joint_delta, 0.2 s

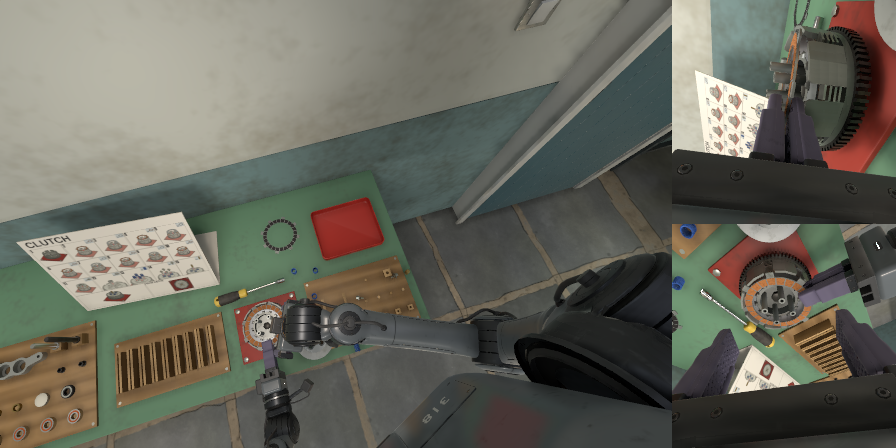R joints -9 7 -43 107 -7 -76 7, 306 45 981, 21 26 -94, -70 71 5, 94. L joints -23 3 -11 61 -14 40 78, 318 119 849, 91 -37 -17, -16 6 -98, 8. Torso joints 667. Base. Head -39 69. Camera 203 -35 1774, 28 -23 -93, -64 -77 0

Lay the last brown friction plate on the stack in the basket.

R500500499500501500501500 L495502501502499502501501 B500500500
